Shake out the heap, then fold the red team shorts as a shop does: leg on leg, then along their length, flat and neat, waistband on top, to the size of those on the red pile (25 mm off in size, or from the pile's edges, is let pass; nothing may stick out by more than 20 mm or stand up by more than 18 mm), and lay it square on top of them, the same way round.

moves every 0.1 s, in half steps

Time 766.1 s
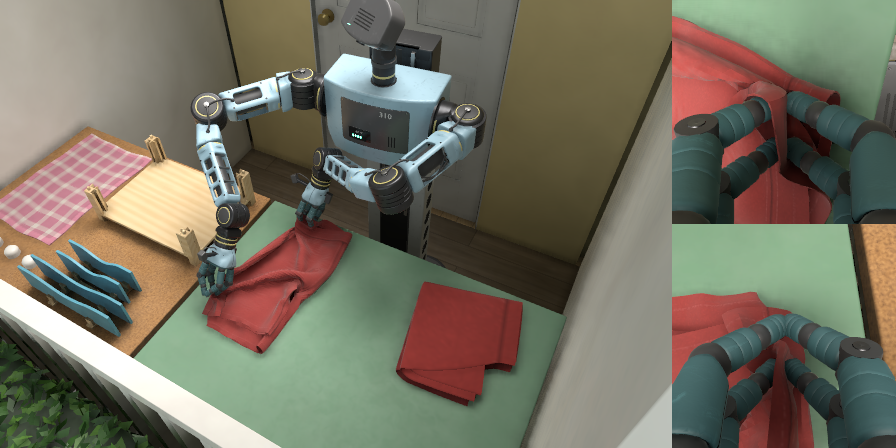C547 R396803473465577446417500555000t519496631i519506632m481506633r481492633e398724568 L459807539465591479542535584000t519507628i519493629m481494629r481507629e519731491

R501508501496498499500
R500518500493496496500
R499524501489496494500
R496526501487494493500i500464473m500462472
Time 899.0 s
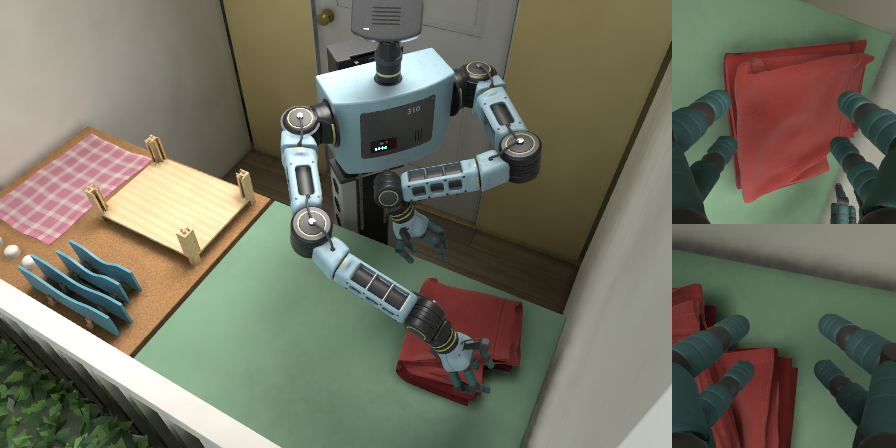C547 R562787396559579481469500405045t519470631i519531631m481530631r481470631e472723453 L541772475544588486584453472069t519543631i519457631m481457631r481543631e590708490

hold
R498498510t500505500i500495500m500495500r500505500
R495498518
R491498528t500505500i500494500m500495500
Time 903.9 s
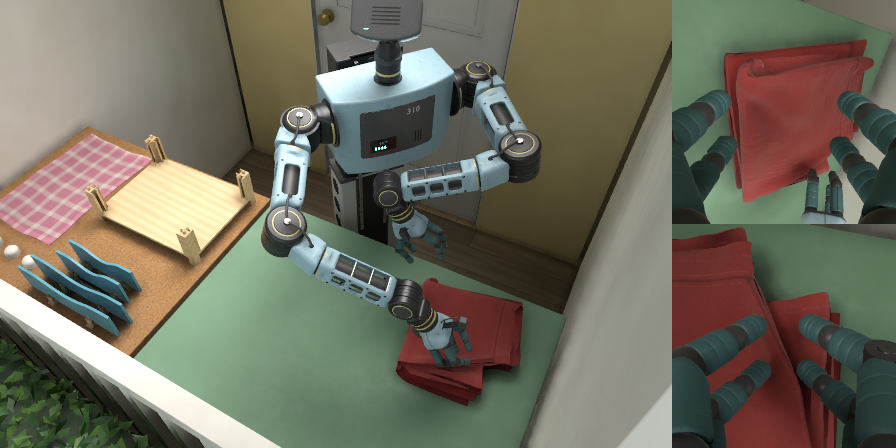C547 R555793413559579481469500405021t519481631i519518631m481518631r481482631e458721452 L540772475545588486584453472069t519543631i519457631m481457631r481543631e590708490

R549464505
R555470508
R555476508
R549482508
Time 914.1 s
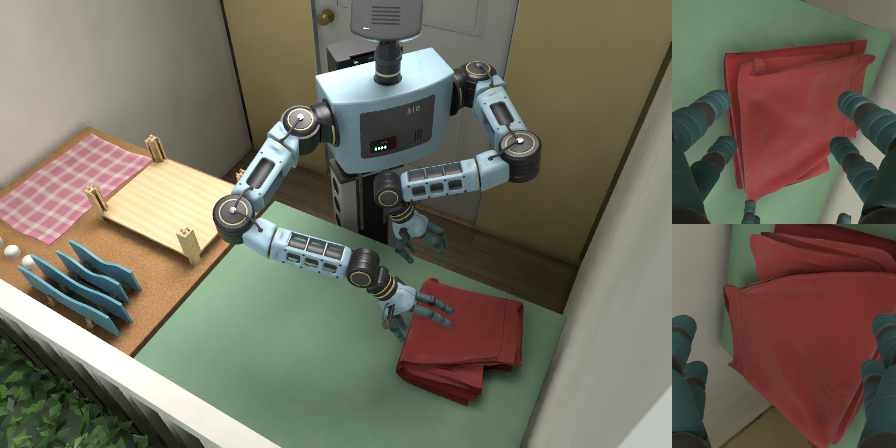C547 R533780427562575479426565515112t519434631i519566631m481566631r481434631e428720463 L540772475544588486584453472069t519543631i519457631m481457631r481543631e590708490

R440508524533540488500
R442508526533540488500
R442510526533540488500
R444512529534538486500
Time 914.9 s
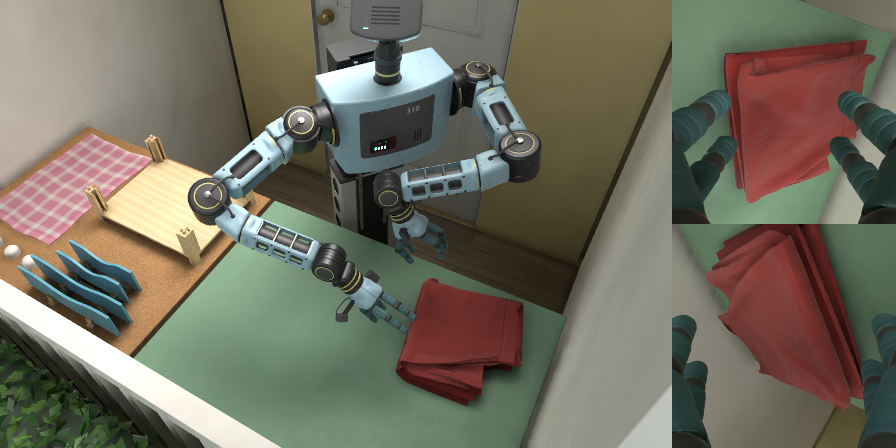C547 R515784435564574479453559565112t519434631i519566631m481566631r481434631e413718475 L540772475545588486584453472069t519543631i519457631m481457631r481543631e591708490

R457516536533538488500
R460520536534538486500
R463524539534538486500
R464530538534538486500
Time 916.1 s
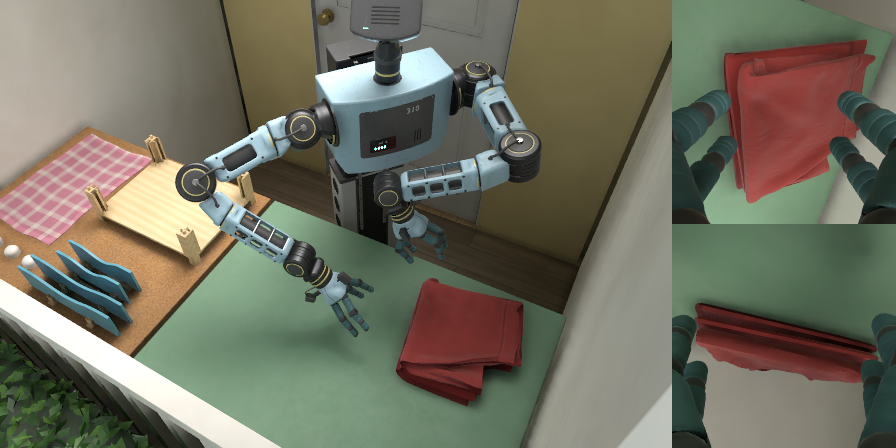C547 R498800451567571478516515598112t519434631i519566631m481566631r481434631e405715488 L540772475545588486584453472069t519543631i519457631m481457631r481543631e591708490

R484542538526528489500
R488534531520522492500
R493520521514514495500
R497510514
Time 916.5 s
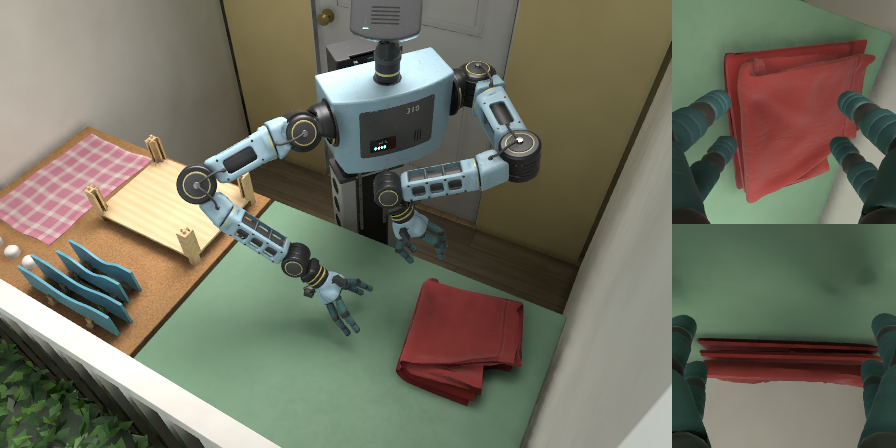C547 R495806456567571478530502595112t519434631i519566631m481566631r481434631e404717489 L540772475545588486584453472069t519543631i519457631m481457631r481543631e591708490

hold
R501500504500502500500
hold
hold
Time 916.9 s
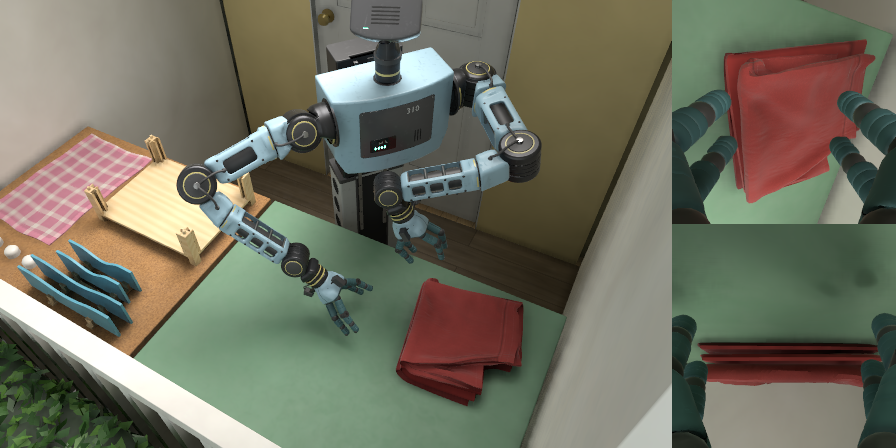C547 R495807457567570478531500595112t519434631i519566631m481566631r481434631e404717489 L540772475545588486584453472069t519543631i519457631m481457631r481543631e591708490

hold
hold
L503504500t500495500i500505500m500505500r500495500
L506508494e496490499
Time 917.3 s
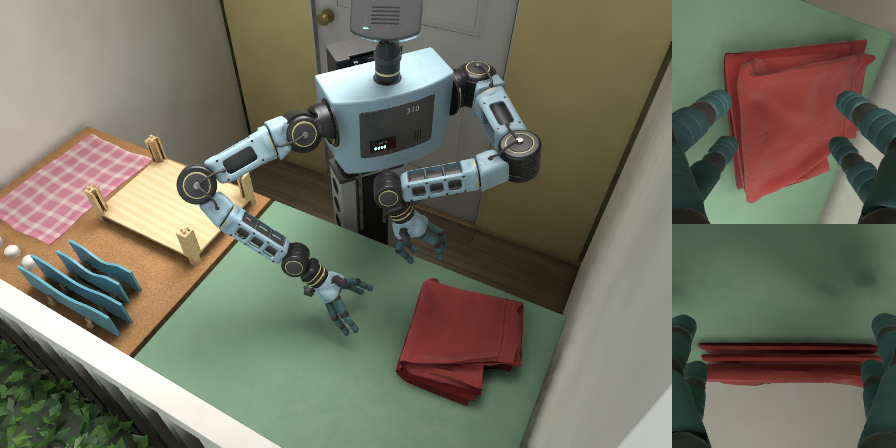C547 R495807457567570478532500595112t519434631i519566631m481566631r481434631e404717489 L541772474545588486584453472065t519540631i519459631m481459631r481541631e591708490

L509514489t500495500i500505500e496484499
L509516483t500495500i500505500m500505500r500495500e500482500
L510522479499500501500t500495500i500505500m500505500r500495500e500492500
L513528476500500503500t500495500i500505500m500505500r500495500
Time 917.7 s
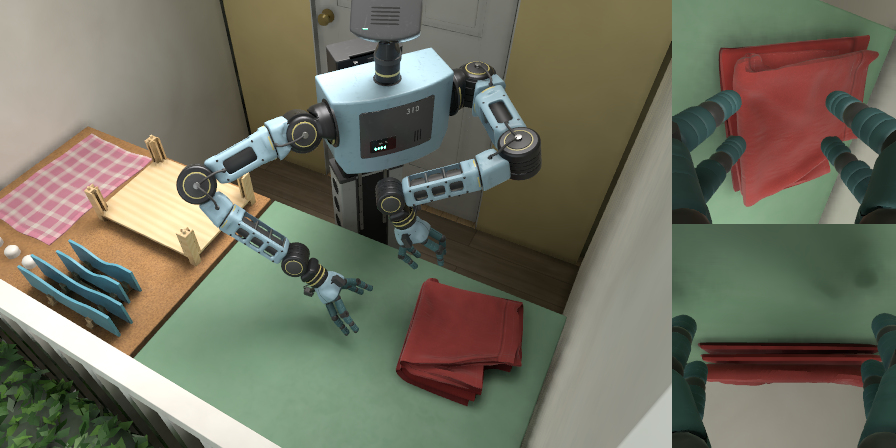C547 R495807457567570478531500595112t519434631i519566631m481566631r481434631e404717490 L542775472544588486584453472053t519534631i519465631m481464631r481535631e590706490

L515534475t500495500i500505500m500505500r500495500
L516536473500500503500t500495500i500505500m500505500r500495500
L515538475t500495500i500505500m500505500r500495500
L513538476500500503500t500495500i500505500m500505500r500495500
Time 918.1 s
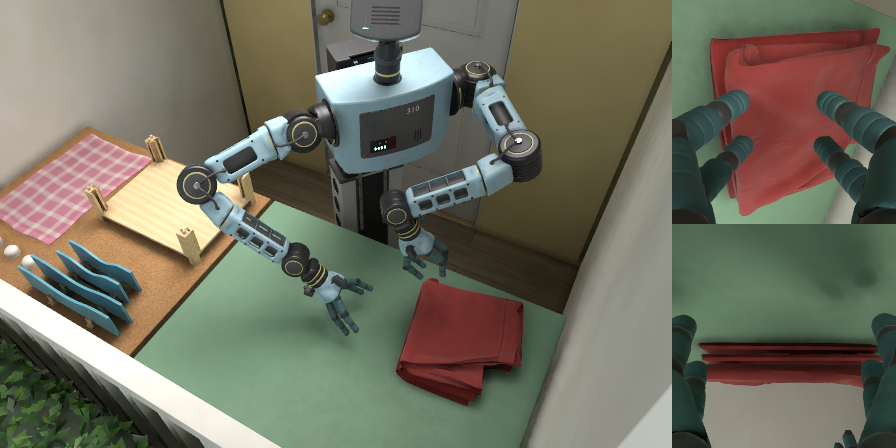C547 R495807457567570478531500595112t519434631i519566631m481566631r481434631e404717489 L544781467543589486585454472042t519528631i519470631m481470631r481530631e591708490

L513538479t500495500i500505500m500505500r500494500
L514540480500500503500t500495500i500505500m500506500r500494500
L513540485t500495500i500505500m500506500r500494500
L513542485t500495500i500505500m500506500r500494500e504530504
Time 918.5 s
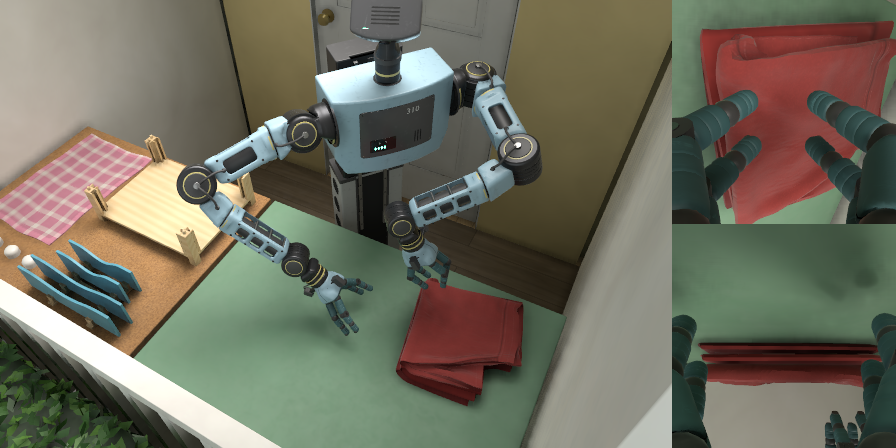C547 R495807457567570478531500595112t519434631i519566631m481566631r481434631e404717489 L546787464542590486585455472030t519522631i519476631m481476631r481523631e592711491

L511542489t500495500i500505500m500506500r500494500
L511544489t500495500i500505500m500506500r500494500
L510544490t500495500i500505500m500506500r500494500
L509542492t500495500i500505500m500506500r500494500
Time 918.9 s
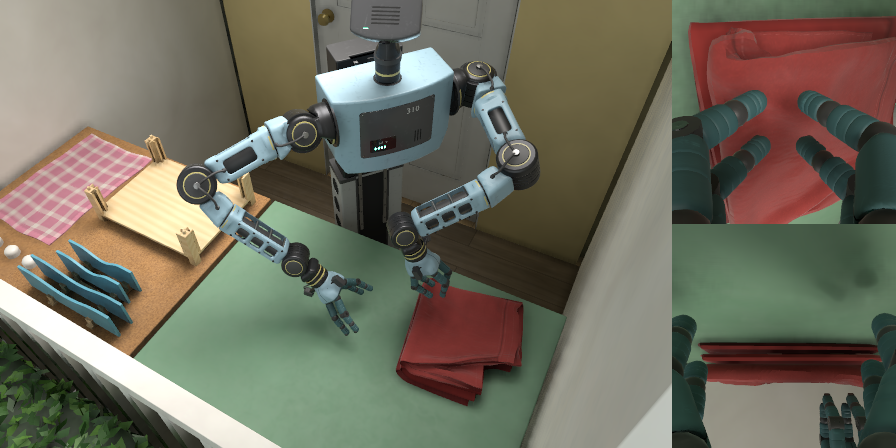C547 R495807457567570478531500595112t519434631i519566631m481566631r481434631e404717489 L547794462542590487585456472018t519516631i519482631m481483631r481516631e592715491

L509540494t500495500i500505500m500506500r500494500
L507534496t500495500i500505500m500506500r500494500
L506528497t500495500i500505500m500506500r500494500
L503522500t500495500i500505500m500506500r500494500
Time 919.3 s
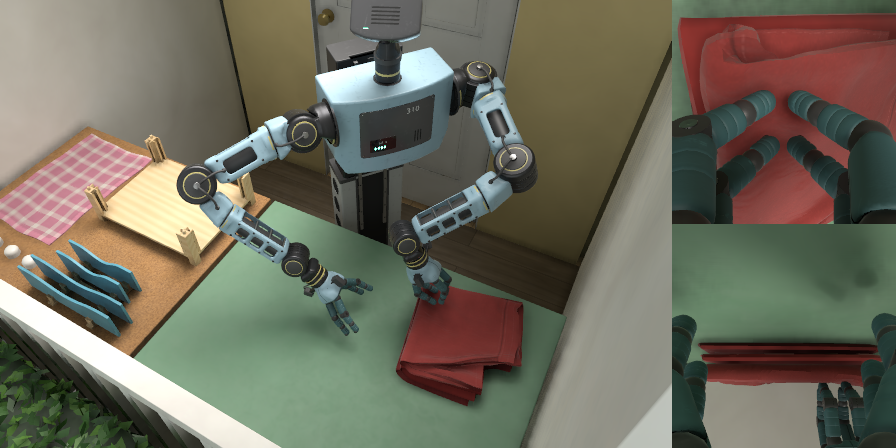C547 R495807457567570478531500595112t519434631i519566631m481566631r481434631e404717489 L548800461542590486585456472006t519509631i519487631m481490631r481509631e591718491

L503518503t500495500i500505500m500506500r500494500
L501518504t500495500i500505500m500506500r500494500
L498516507t500495500i500505500m500506499r500494499
L498514510t500495500i500505500m500507499r500494499
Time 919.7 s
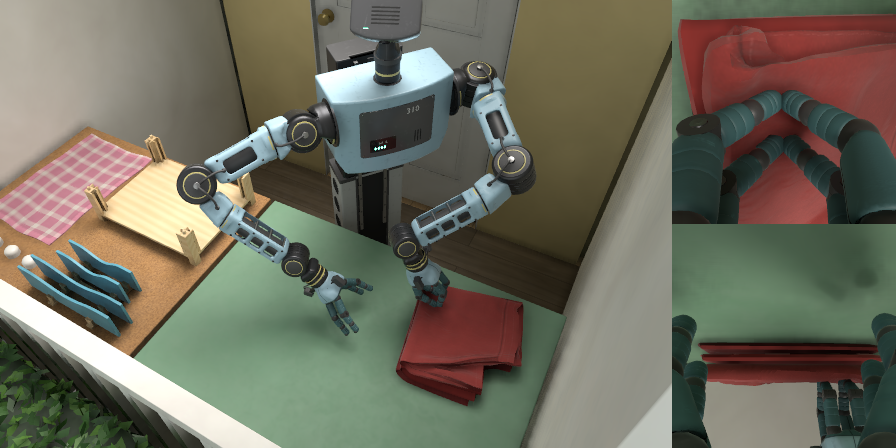C547 R495807457567570478531500595112t519434631i519566631m481566631r481434631e404717489 L548802461542590486585456472000t519505632i519492632m481493632r481506633e590720492

L497510514t500495500i500506500
L497508517i500506499
L498506518i500507499
L497506520t500490495i500510495m500513494r500487494
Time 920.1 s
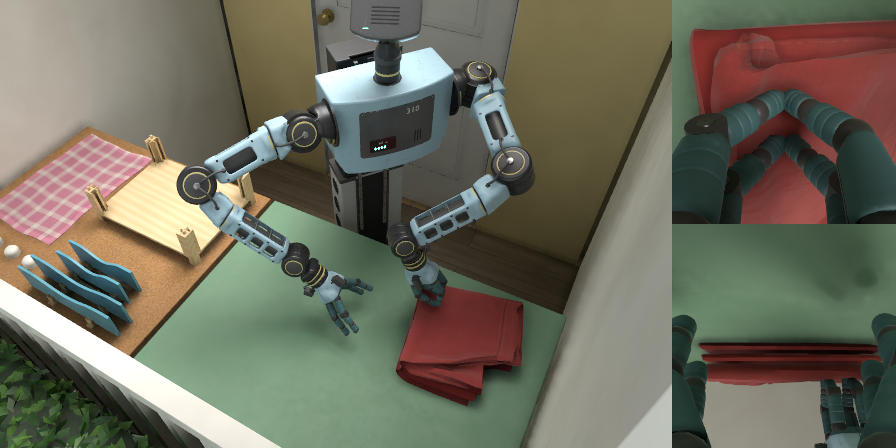C547 R495807457567570478531500595112t519434631i519566631m481566631r481434631e404717489 L547803463542590486585456472000t519506634i519494632m481495633r481507633e590721492

L497504520t500481489i500522487m500525485r500473485
L497504520t500473483i500533476m500536474r500463473
L497502520t500472481i500534474m500537471r500461470
L497502520t500472482
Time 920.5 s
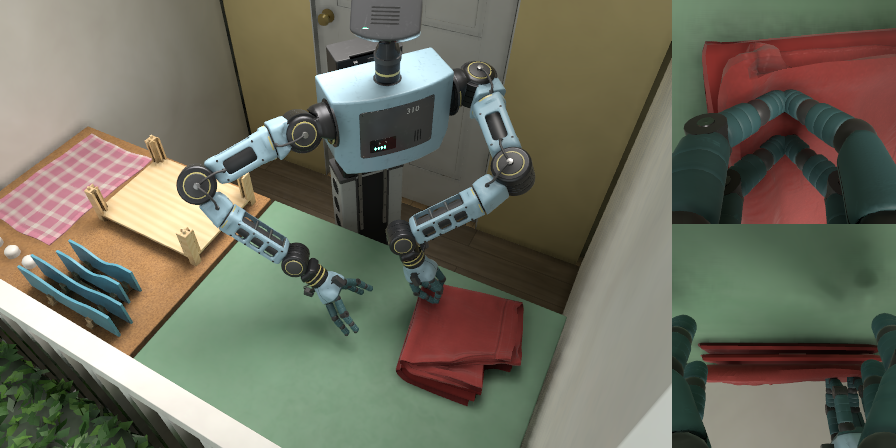C547 R495807456567570478531500595112t519434631i519566631m481566631r481434631e404717489 L547803465542590486585455472000t519504633i519495631m481496632r481505633e590721492

L497502520
L498502518
L500504514
hold
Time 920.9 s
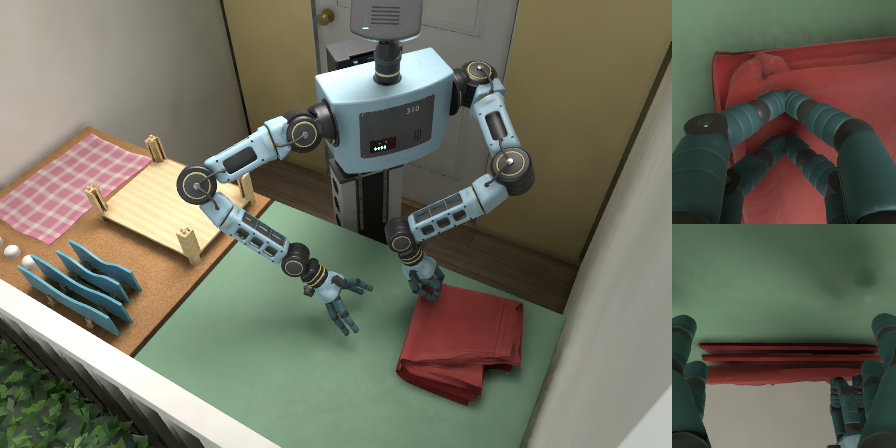C547 R495807457567570478531500595112t519434631i519566631m481566631r481434631e404717489 L546803467542590486585455472000t519504633i519495631m481496632r481506633e590721492

L501504507
hold
Lm500536472
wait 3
L501504504
hold
hold
L501494507500500503500
L501484507t500473483i500533476m500536473r500462472
L503468509t500487491i500519487m500521485r500477484
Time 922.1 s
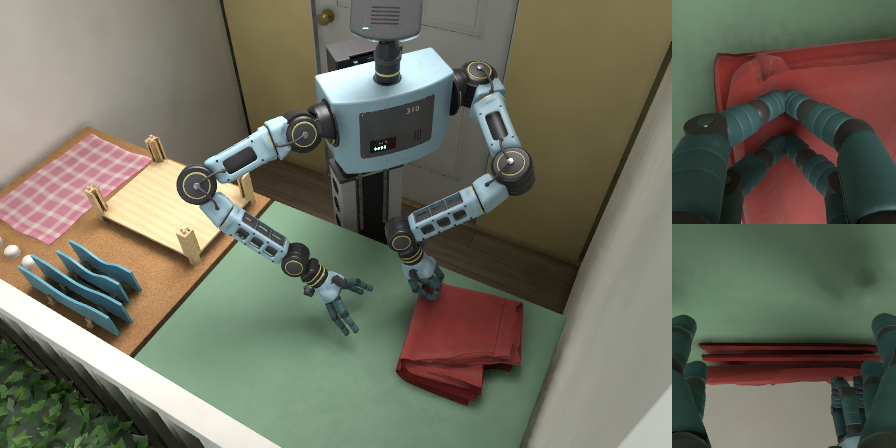C547 R495807457567570478531500595112t519434631i519566631m481566631r481434631e404717489 L546803467542590486585456472000t519504633i519495631m481496632r481506633e590721492

L501454510t500516500i500488500m500488499r500510498
L500442511t500534500i500467501m500470500r500534499
L496438513m500464500r500532500
L494438514t500524498i500472500m500471499r500528499
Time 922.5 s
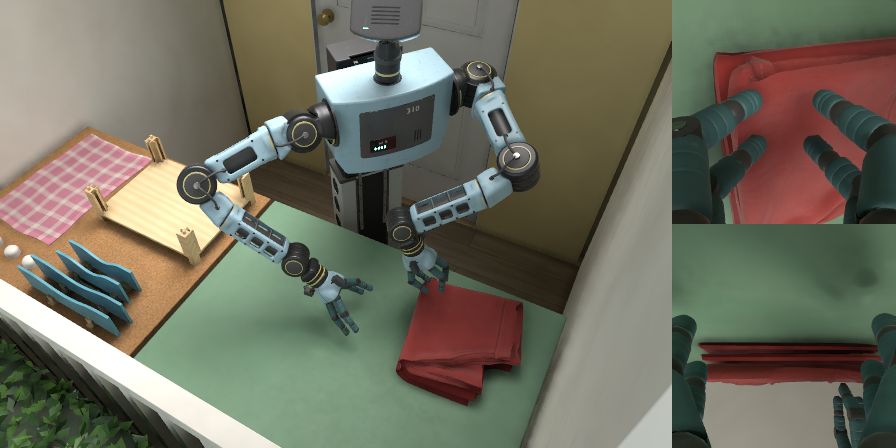C547 R495807457567570478531500595112t519434631i519566631m481566631r481434631e404717490 L546795469541590486586457472044t519532633i519472633m481473633r481529633e593717492

L491440517t500511498
L491450517m500493499
L493460515
L497476511
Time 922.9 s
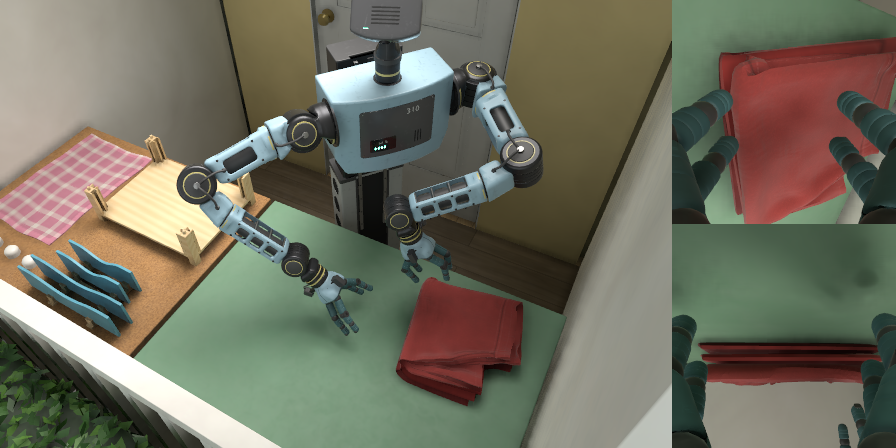C547 R495807457567570478531500595112t519434631i519566631m481566631r481434631e404717489 L544787471541590486586457472068t519543631i519458631m481458631r481542631e593713491

L498486507
hold
hold
hold
L504500496t500495500i500504500m500505500r500495500
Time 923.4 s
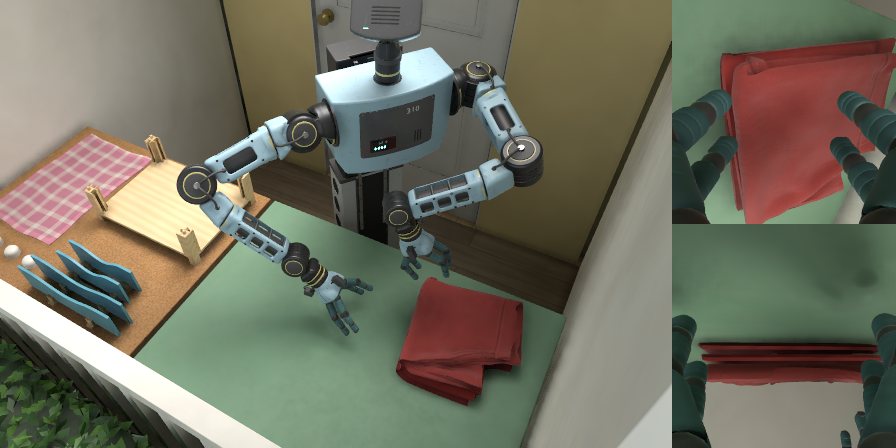C547 R495807457567570478531500595112t519434631i519566631m481566631r481434631e404717489 L544785471541590486586456472069t519543631i519458631m481458631r481543631e593713491

L509500489497500500500
L513500479t500495500i500504500m500505500r500495500
L517500472494502500500t500495500i500505500m500505500r500495500
L523500464493502501500t500495500i500505500m500505500r500495500
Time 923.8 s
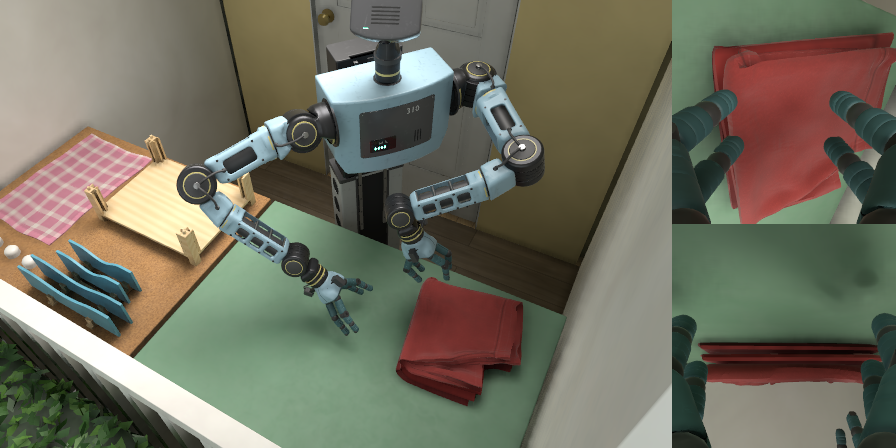C547 R495807457567570478531500595112t519434631i519566631m481566631r481434631e404717489 L545785468541590485585456472059t519537631i519462631m481463631r481537631e594712491

L526500455492502500500t500495500i500505500m500505500r500495500
L531500448489502500500t500495500i500505500m500505500r500495500
L533502443487502498500t500495500i500505500m500505500r500495500
L536502437486502500500t500495500i500505500m500505500r500495500
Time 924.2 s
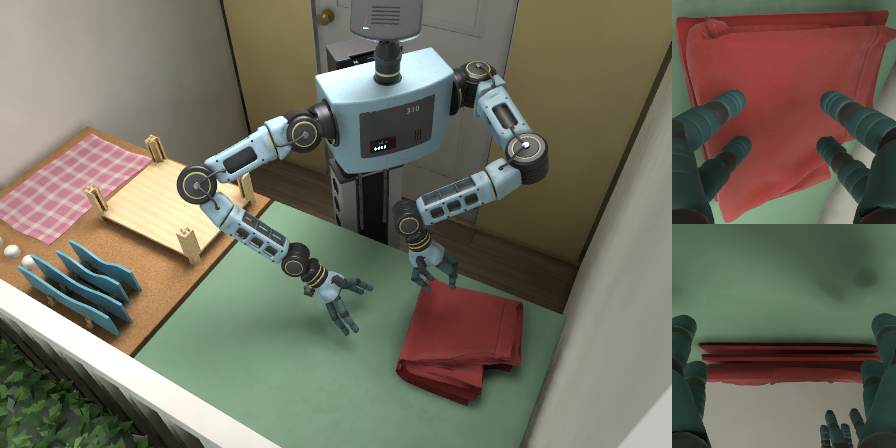C547 R495807457567570478531500595112t519434631i519566631m481566631r481434631e404717489 L550786461541589480585455474046t519530631i519468631m481468631r481532631e596711492

L539504434486502500500t500495500i500505500m500505500r500495500
L539504434486504500500t500495500i500505500m500505500r500495500
L541504436487504498500t500495500i500506500m500505500r500495500
L542504434486504500500t500495500i500506500m500505500r500495500
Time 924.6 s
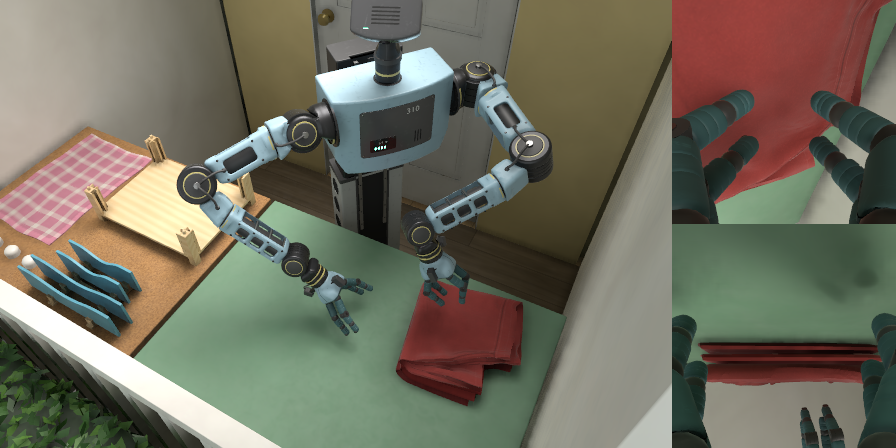C547 R495807457567570478531500595112t519434631i519566631m481566631r481434631e404717489 L556787450541587474585453476035t519524631i519473631m481474631r481526631e599711492

L542506434486504500500t500495500i500506500m500505500r500495500
L542506434486504500500t500495500i500506500m500505500r500495500
L541508436487502498500t500495500i500506500m500505500r500495500e500498500
L542510437t500495500i500506500m500505500r500495500
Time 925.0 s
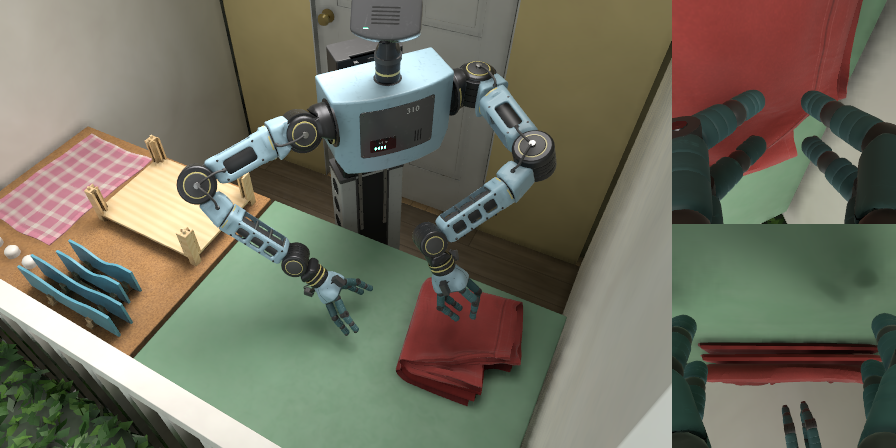C547 R495807457567570478531500595112t519434631i519566631m481566631r481434631e404717489 L562788439541585467584451477021t519518631i519481631m481480631r481521631e600711493

L542514437t500495500i500506500m500505500r500495500
L541518438t500495500i500506500m500505500r500495500
L539522443497502500500t500495500i500506500m500505500r500495500
L536524448t500495500i500506500m500505500r500495500
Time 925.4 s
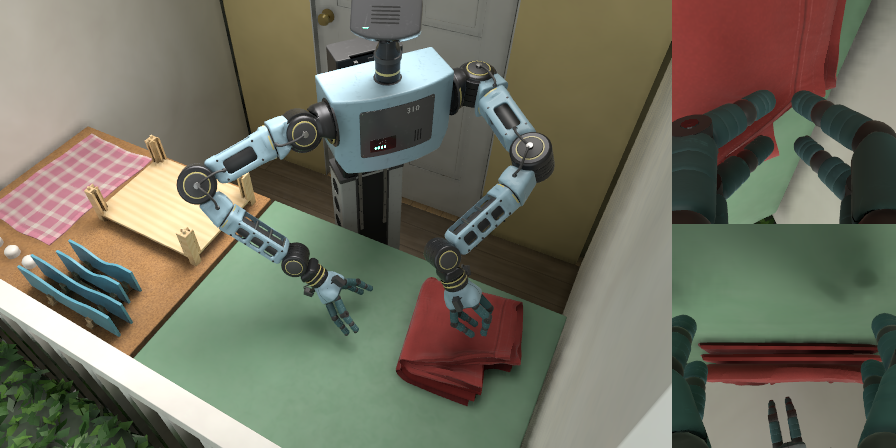C547 R495807456567570478531500595112t519434631i519566631m481566631r481434631e404717489 L568790429542584466584450478008t519512631i519487631m481486631r481515631e599712493

L533524454t500495500i500506500m500505500r500495500
L529524461t500495500i500506500m500505500r500495500
L526520466t500495500i500505500m500505500r500495500
L519516473t500497500m500505500r500495500
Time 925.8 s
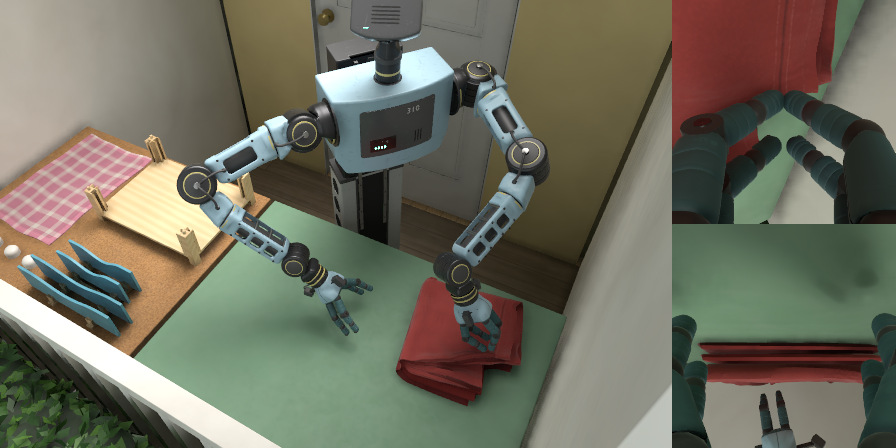C547 R495807457567570478531500595112t519434631i519566631m481566631r481434631e404717489 L573794422541584465584450478000t519506631i519493632m481491631r481509631e597715493

L516516479i500503499m500505500r500495500
L513520487t500495498i500508497m500505498r500495498
L511524492
L507520496
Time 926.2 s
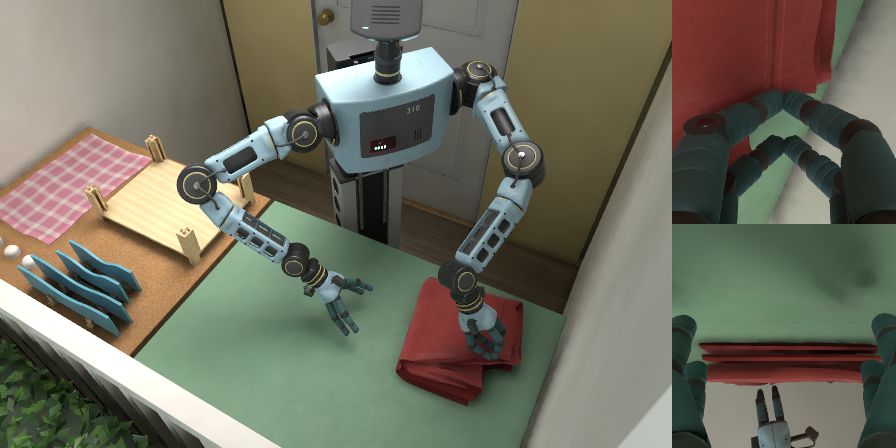C547 R495807457567570478531500595112t519434631i519566631m481566631r481434631e404717489 L575797419541584465584450478000t519506632i519493632m481494631r481507631e595718492

Lm500505498
L501504501t500495498i500508497m500505498r500495498
Lt500496498i500507497
Lr500496498
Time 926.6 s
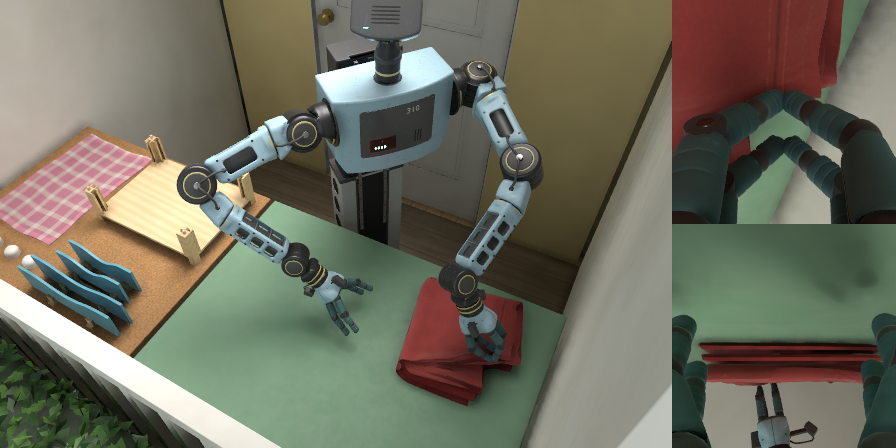C547 R495807457567570478531500595112t519434631i519566631m481566631r481434631e404717489 L575799418541584465584450478000t519506631i519494632m481494631r481507631e594719493

hold
L503500503
L503510503i500506497m500504498
L504520501t500497498
L504524501
L504524501t500493496i500513493m500510495r500490495
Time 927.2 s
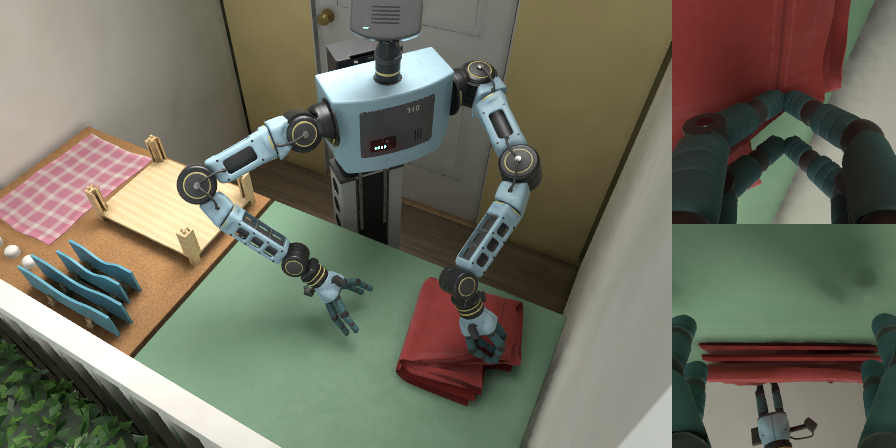C547 R495807457567570478531500595112t519434631i519566631m481566631r481434631e404717489 L576802418541584465584450478000t519506631i519494632m481494631r481507631e594720493

L507518502t500484491i500525485m500522487r500478487
L507514502t500476485i500535474m500532476r500468477
L508510500m500532477
L511506500t500477486
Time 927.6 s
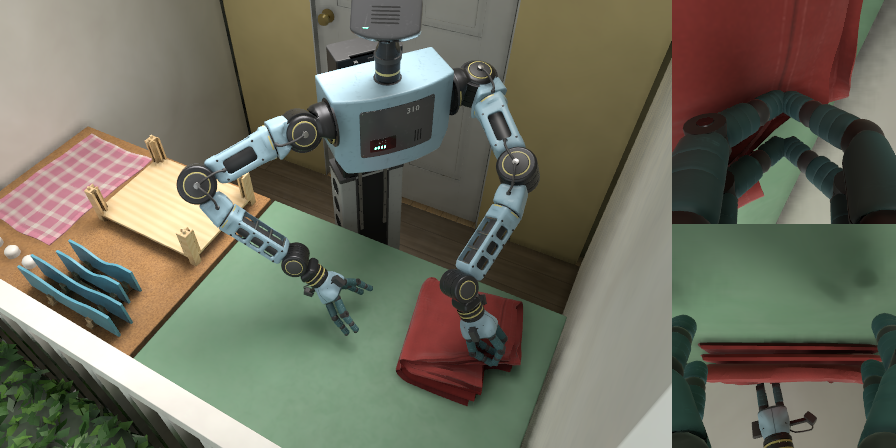C547 R495807457567570478531500595112t519434631i519566631m481566631r481434631e404717489 L577804418541584465584450478000t519504630i519495631m481495630r481505630e593722493

L513502499t500477486i500535474
L514502497
L516502499
L516502499
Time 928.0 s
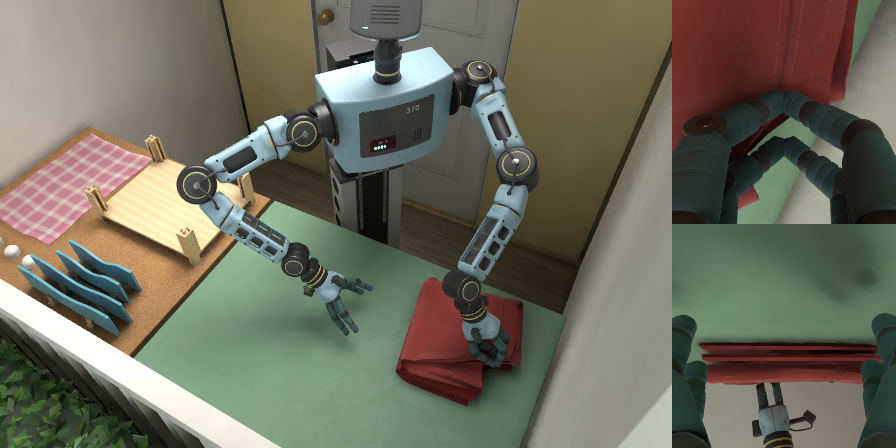C547 R495807457567570478532500595112t519434631i519566631m481566631r481434631e404717489 L578804417541584465584450478000t519504630i519495631m481496630r481505630e593722493

hold
hold
hold
hold
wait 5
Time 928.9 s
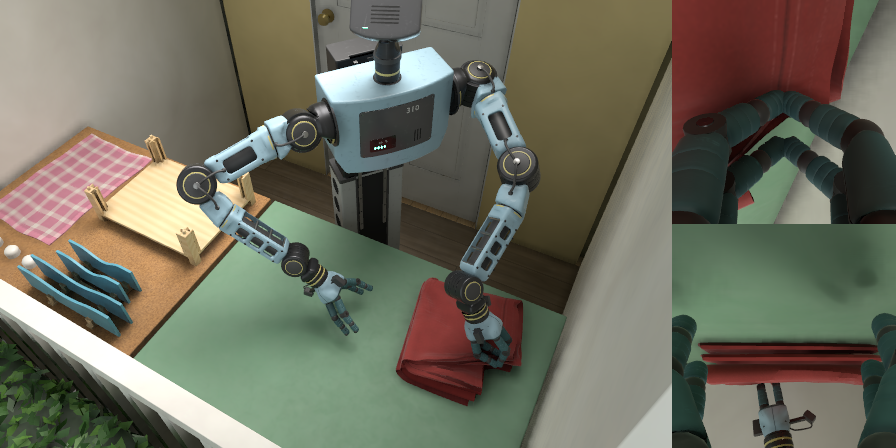C547 R495807457567570478531500595112t519434631i519566631m481566631r481434631e404717489 L579804417541584465584450478000t519504630i519495631m481496630r481505630e594722493

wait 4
L504500501
L506494500
L506484500
L506472500
L504462501t500478487i500534475m500530478r500470478
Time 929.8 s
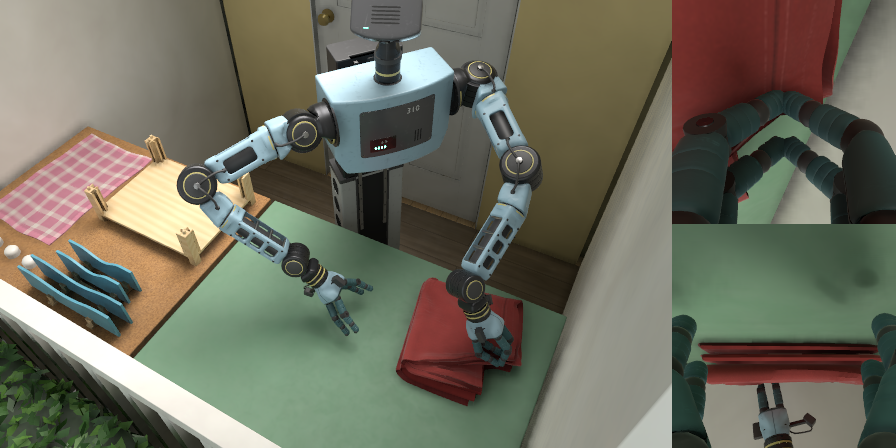C547 R495807456567570478531500595112t519434631i519566631m481566631r481434631e404717489 L580802417541584465584450478000t519504630i519495631m481496630r481505630e595721493

L503452506500498500500t500495499i500517492m500514494r500486494
L501448510503498500500t500528507i500474506m500472507r500527507
L500446517504498501500t500558502i500447503m500442502r500551504
L498444524507498502500i500442499m500444500r500558499
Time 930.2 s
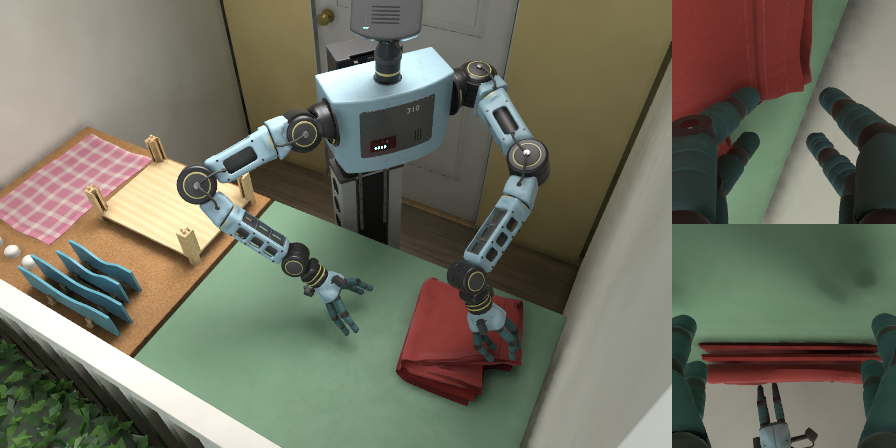C547 R495807457567570478531500595112t519434631i519566631m481566631r481434631e404717489 L580794418541585466584450478064t519545637i519464637m481461637r481536637e598717493

L498444532507498502500t500534494i500458495m500460495
L495446541507498502500m500482495
L493448551507498502500i500492497e535462510
L490452562507500502500r500503499e537462512
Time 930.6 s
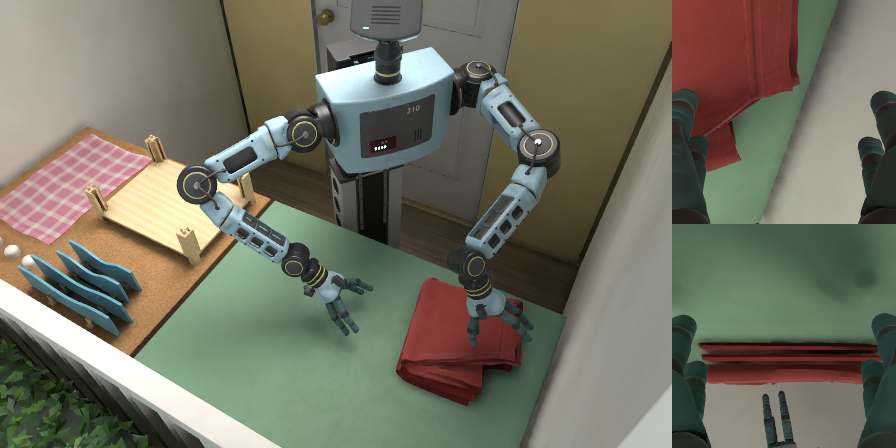C547 R495807457567570478531500595112t519434631i519566631m481566631r481434631e404717489 L579786424541586469585452477112t519565631i519435632m481435631r481565631e603711494

L489456569507498502500i500499499e537464515
L489462575507498502500e534466515
L487468573507498502500
L488476571507498502500
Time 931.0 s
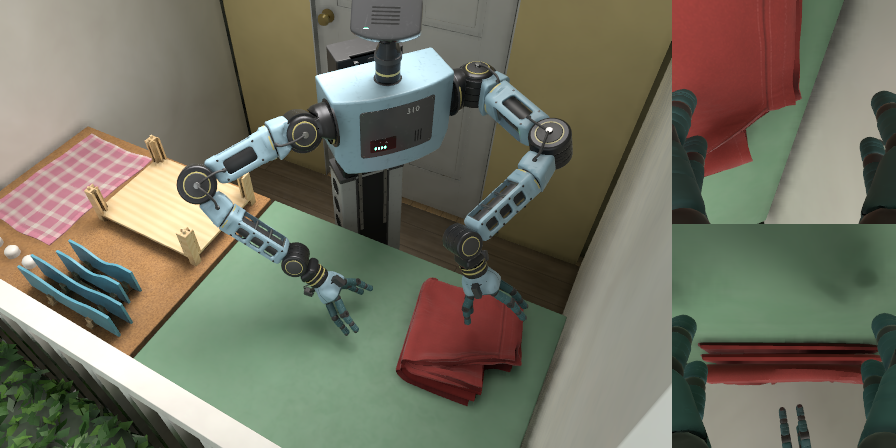C547 R495807457567570478531500595112t519434631i519566631m481566631r481434631e404717490 L577780435540587472585453476112t519566631i519434631m481434631r481566631e609705497

L491482559
L491488548504500501500
L495492532
hold
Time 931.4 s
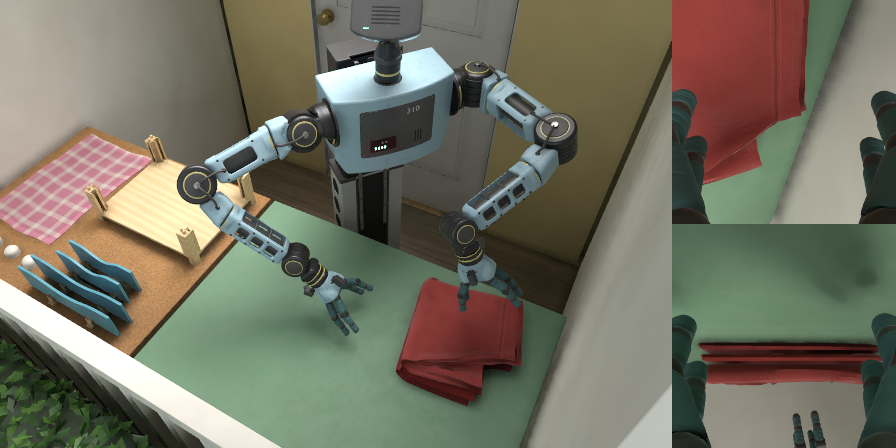C547 R495807457567570478531500595112t519434631i519566631m481566631r481434631e404717489 L575778442540588474585454475112t519566631i519434631m481434631r481566631e612703498

hold
hold
hold
R501500507 L491498514503498500500
R501500510 L480496525
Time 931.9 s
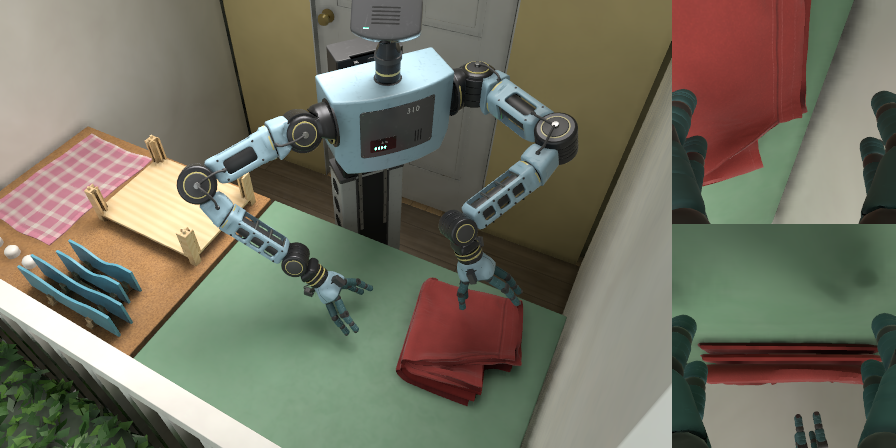C547 R495807457567570478531500595112t519434631i519566631m481566631r481434631e404717490 L575778443540588475586455475112t519566631i519434631m481434631r481566631e612703498

R503500514 L464496543504498499500
R504498518 L451494556504498499500
R505498523 L438494571506498497500
R507498524 L431492581507498496500
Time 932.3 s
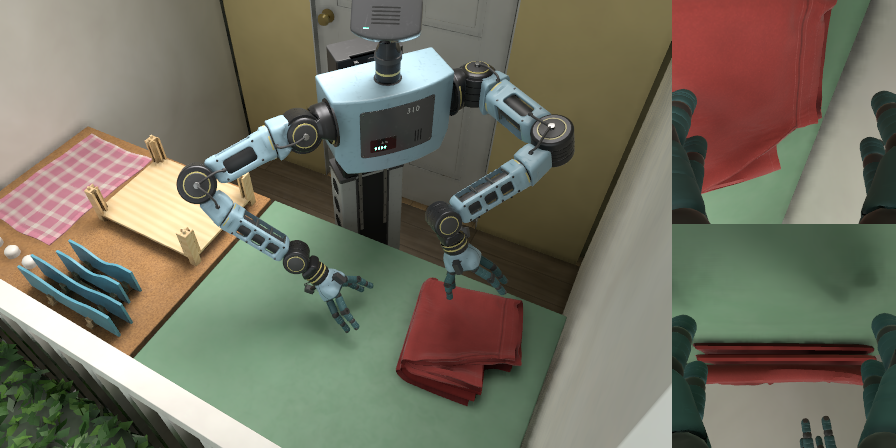C547 R495807459567570478531500595112t519434631i519566631m481566631r481434631e404717490 L567777452541588477585454475112t519566631i519434631m481434631r481566631e610703497

R505498526 L425492586507498496500
R507498527e497502506 L422492589509498497500e451502478
R505500528e495510518 L421492591509498497500
R505500528e494512520 L422494592509498497500
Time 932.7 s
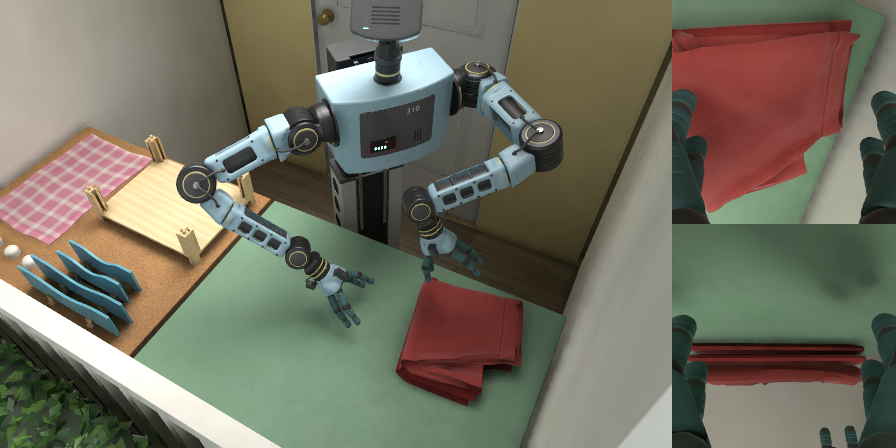C547 R496807463567571478531500595112t519434631i519566631m481566631r481434631e403718492 L554776465543588481585454474112t519566631i519434631m481434631r481566631e603704494

R505500526500500500500e494512520 L428494586509498497500
R505498523e494508517 L434494578509498497500
R504498518e497508514 L445494564
R504498516e497506511 L458496549506498497500
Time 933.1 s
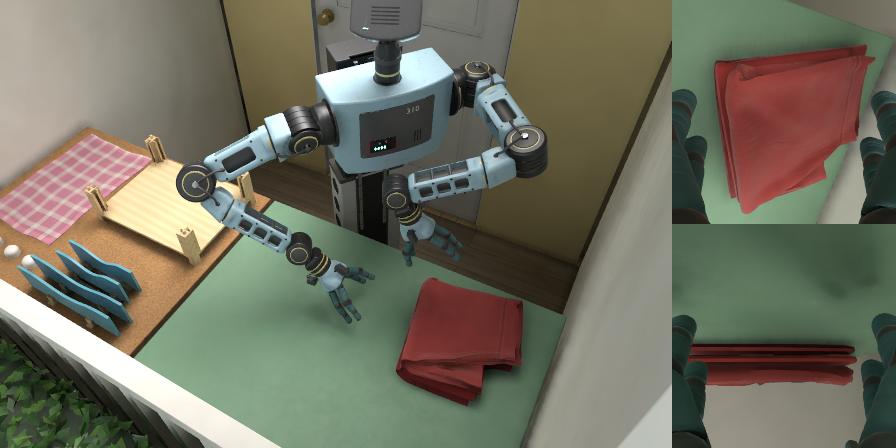C547 R497807466567571478531500595112t519434631i519566631m481566631r481434631e403720495 L544775477544588485584453473112t519566631i519434631m481434631r481566631e594706491

Re497504508 L474498534
hold
hold
hold
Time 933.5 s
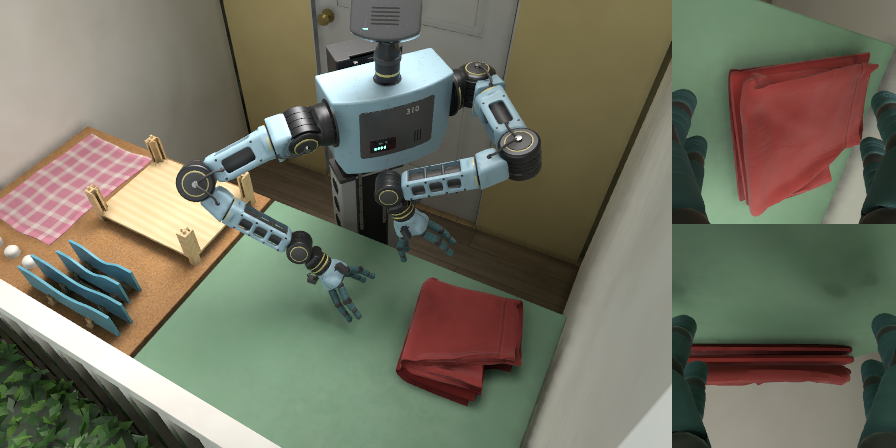C547 R497806467567571478531500595112t519434631i519566631m481566631r481434631e402720496 L542775479545588486584453473112t519566631i519434631m481434631r481566631e591707490

hold
R497486497500498503500 L500494506
R494470491499496504500 L498488507e499484499
R492444483497494508500 L497480511e493472498
R489424474497492511500 L497476514e490462498
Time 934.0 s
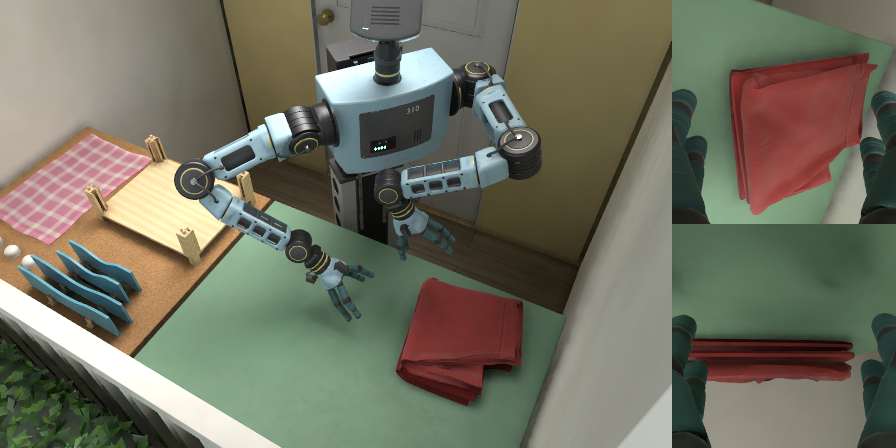C547 R496803465566572479530501595112t519434631i519566631m481566631r481434631e402716494 L541774480545588486584453473112t519566631i519434631m481434631r481566631e590705490

R488408467497492514500 L495470518499502501500e492462500
R485398464496490515500e512378469 L495468518e491460503
R485392462496490515500e526356466 L494466520e493460504
R486392463496488515500e549330464 L494464520e491460503
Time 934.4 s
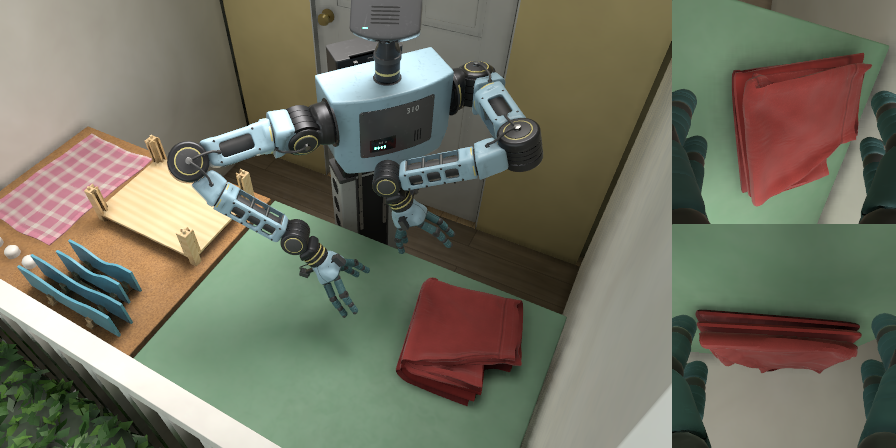C547 R493788459561577480525505597112t519434631i519566631m481566631r481434631e403699490 L540769482544588485584453472112t519566631i519434631m481434631r481566631e589699490

R488394464496488515500e581308463 L494466520e489462503
R491400467496488513500e624290467 L494468520e490464504
R495416474497490511500e643308476 L496474515e490464504
R499434479497492508500e639348488 L497480514e490468504
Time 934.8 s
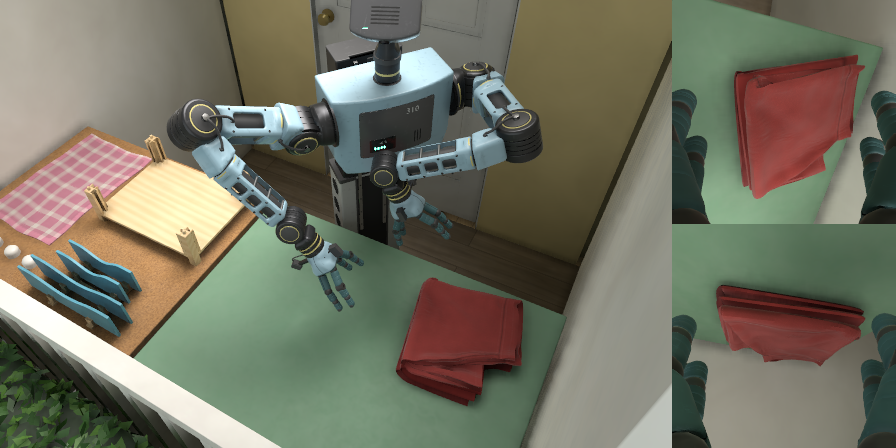C547 R491773453556581481519509598112t519434631i519566631m481566631r481434631e418668485 L539764485544588485584453472112t519566631i519434631m481434631r481566631e588693491

R502460490e600408497 L498486510e493478504
Re557454501
R500492500
hold
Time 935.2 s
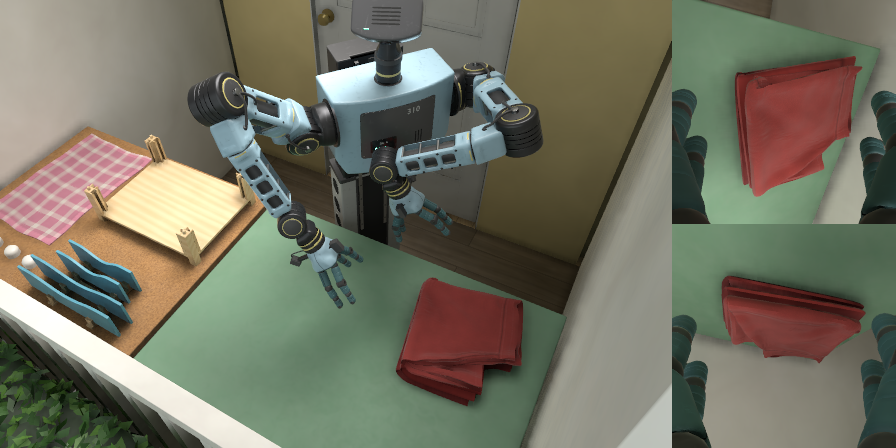C547 R491768452554582482517510598112t519434631i519566631m481566631r481434631e430656485 L539763486544588485584453472112t519566631i519434631m481434631r481566631e587690491

hold
hold
hold
hold
